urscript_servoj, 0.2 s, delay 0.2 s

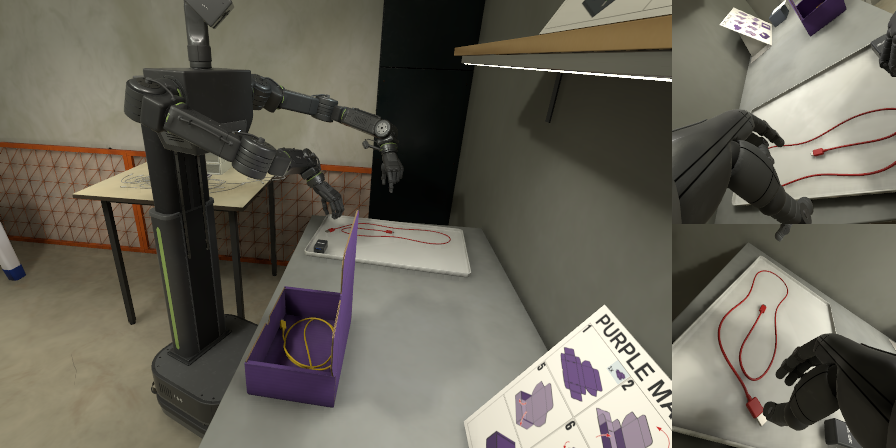R joints 66 -14 -107 83 30 -81 108, 396 207 893, -2 10 -99, 100 6 -1, 28, tips 13 21 104, 18 61 105, 3 62 105, -10 60 102, -23 61 92. L joints 53 69 -63 85 104 -53 -45, 529 368 973, 0 0 -100, -66 75 0, 43, tips 13 -2 101, 13 -77 105, 5 -37 63, -8 -34 55, -18 -32 50. Torso joints 810. Base. Camera 998 -863 1392, -44 80 -40, 87 49 3
servoj([1.1558, -0.2357, -1.8611, 1.4441, 0.5306, -1.4058, 1.8915]) # right
rq_move(166) # right
set_thumb([0.013, 0.021, 0.104]) # right
set_index([0.018, 0.061, 0.105]) # right
set_middle([0.003, 0.062, 0.105]) # right
set_ring([-0.010, 0.060, 0.102]) # right
set_little([-0.023, 0.061, 0.092]) # right
servoj([0.9327, 1.2021, -1.0975, 1.4789, 1.8077, -0.9191, -0.7857]) # left
rq_move(120) # left
set_thumb([0.013, -0.002, 0.101]) # left
set_index([0.013, -0.077, 0.105]) # left
set_middle([0.005, -0.037, 0.063]) # left
set_ring([-0.008, -0.034, 0.055]) # left
set_little([-0.018, -0.032, 0.050]) # left
set_torso([0.810])
set_base([0.000, 0.000, 0.0000])

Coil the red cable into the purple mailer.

servoj([0.9592, -0.2829, -1.8745, 1.2529, 0.3369, -1.3852, 1.7887]) # right
rq_move(183) # right
set_thumb([0.013, 0.024, 0.104]) # right
set_index([0.018, 0.057, 0.105]) # right
set_middle([0.003, 0.059, 0.105]) # right
set_ring([-0.010, 0.055, 0.102]) # right
set_little([-0.023, 0.057, 0.092]) # right
servoj([0.9490, 1.1339, -1.0971, 1.4112, 1.8171, -0.9624, -0.8647]) # left
rq_move(160) # left
set_thumb([0.013, -0.010, 0.092]) # left
set_index([0.013, -0.069, 0.093]) # left
set_ring([-0.009, -0.034, 0.055]) # left
set_torso([0.809])
set_base([0.000, 0.000, 0.0001])
